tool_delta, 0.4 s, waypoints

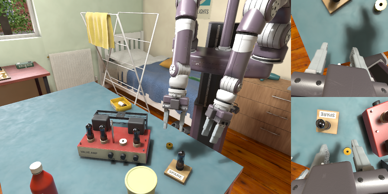R 113 421 573, -9 94 -34, -95 2 30, 50. L 265 466 572, -28 93 -24, -23 17 96, 50. Base. Camera 573, 0 45 89, 100 -1 0

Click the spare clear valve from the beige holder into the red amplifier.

R541451535505503484500 L499500500 B500500500
